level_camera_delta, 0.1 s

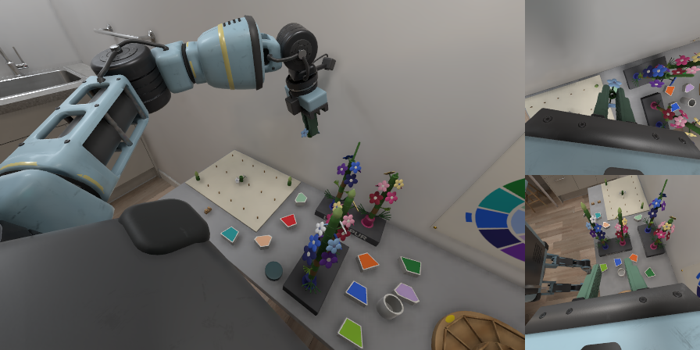R 306 193 100, -54 73 41, 61 0 79, 42. L 134 271 487, 33 93 13, 38 0 -93, 13. Base. Head 44 42. Camera 522, 0 67 74, 100 0 0

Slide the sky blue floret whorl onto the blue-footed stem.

R500501500500500500500 L538472470500511500487 B500500500
